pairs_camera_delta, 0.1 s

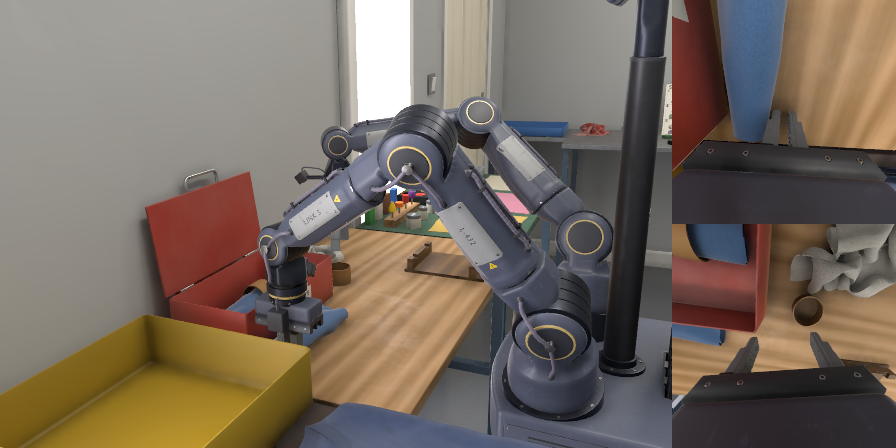R 9 36 1432, 4 96 27, 24 -28 93, 74. L -79 244 1105, 3 96 28, 89 10 -45, 11. Camera 560, -4 -96 -28

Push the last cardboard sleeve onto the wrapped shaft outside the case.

R: position x=+0 y=+4 z=+22 rotation rx=+0.5 ry=+5.2 rz=+1.3 grip=+2 | L: position x=+0 y=+0 z=+0 rotation rx=+0.0 ry=+0.0 rz=+0.1
